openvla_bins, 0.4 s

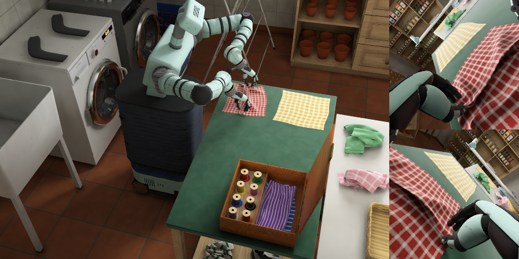R 242 -110 2285, 7 71 70, 96 14 -23, 20, tips 13 24 105, 18 56 106, 3 58 106. L 299 -245 2420, 7 72 69, -95 -16 26, 13, tips 12 -26 104, 17 -52 106, 3 -53 105. Base. Camera 1550, -5 -72 -69

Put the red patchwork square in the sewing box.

127 126 131 128 128 128 154 128 127 127 128 131 127 128 131 127 130 130 126 128 128 128 125 128 128 128 127 128 128 128 125 128 128 128 128
